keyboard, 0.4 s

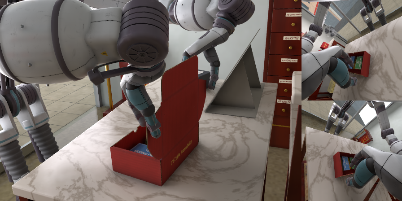R -19 291 611, 24 97 8, -32 0 95, 42, tips 21 27 154, 30 89 155, 6 89 155. L 137 293 867, 3 97 -25, 99 1 16, 42, tips 21 -27 153, 30 -89 154, 6 -90 154. Base. Camera 482, -2 36 93, 100 6 0

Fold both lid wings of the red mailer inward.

R> a1 s1 L> s1
